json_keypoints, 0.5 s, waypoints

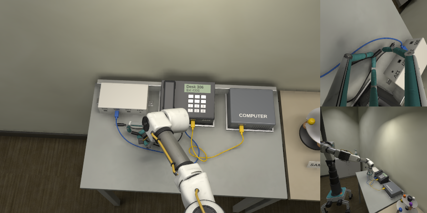R 635 -136 17, 1 47 -88, 88 42 23, 22, tips 0 -7 200, 33 19 199, -6 4 200. Base. Camera 267 -347 1248, 38 12 -92, 29 -96 -1
{"arm": {"points": [634.6, -192.3, 123.0, 617.2, -144.5, 12.3, 653.8, -127.0, 22.0], "thumb": [0.0, -6.6, 199.7], "index": [33.3, 18.8, 199.0], "middle": [-5.6, 3.9, 199.6]}, "base": [0.0, 0.0, 0.000]}

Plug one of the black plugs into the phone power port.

{"arm": {"points": [633.6, -210.7, 113.7, 618.3, -144.1, 12.9, 653.8, -129.0, 25.7], "thumb": [0.0, -6.6, 199.6], "index": [33.8, 18.6, 198.8], "middle": [-5.8, 2.6, 199.4]}, "base": [0.1, 0.1, 0.000]}
